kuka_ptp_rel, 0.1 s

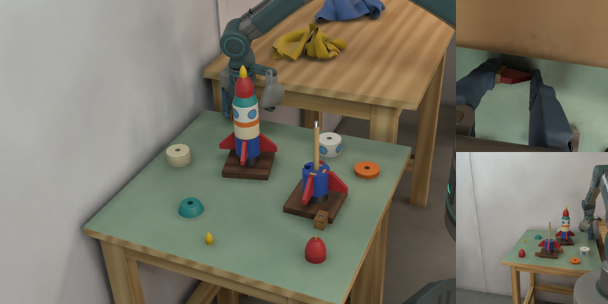R joints -3 52 76 -11 53 -67, 697 2 16, 0 -15 -99, -97 23 -3, 54. Torso joints 80. Base. Camera 151 1320 823, 36 -77 -54, -92 -38 -7

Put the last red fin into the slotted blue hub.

PTP_REL {A1 -0.12, A2 0.44, A3 -0.90, A4 0.07, A5 0.47, A6 0.01}
GRIP(48.0)
